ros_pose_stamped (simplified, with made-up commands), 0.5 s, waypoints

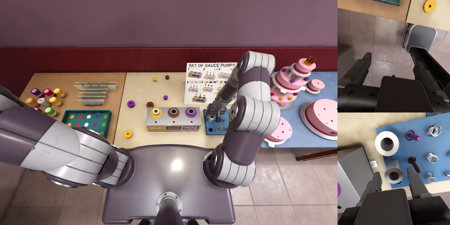R 397 -280 95, 0 0 -100, 1 -100 0, 57. L 140 415 318, 0 0 -100, 1 -100 0, 94. Base. Head 0 62. Camera 6 0 882, 47 0 -88, 0 -100 0
right_pose: {position: {x: 0.3969, y: -0.2801, z: 0.0948}, orientation: {x: 1.000, y: 0.005, z: -0.001, w: 0.001}}
right_gripper: {position: 0.0574}
left_pose: {position: {x: 0.1402, y: 0.4148, z: 0.3175}, orientation: {x: 1.000, y: 0.004, z: 0.000, w: 0.002}}
left_gripper: {position: 0.0940}
base: {forward: 0.0000, left: 0.0000, turn_left: 0.000}
head: {pan: 0.000, tilt: 1.081}

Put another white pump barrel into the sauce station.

right_pose: {position: {x: 0.3972, y: -0.2798, z: 0.0945}, orientation: {x: 1.000, y: 0.005, z: 0.000, w: 0.001}}
right_gripper: {position: 0.0354}
left_pose: {position: {x: 0.1402, y: 0.4146, z: 0.3176}, orientation: {x: 1.000, y: 0.004, z: 0.000, w: 0.002}}
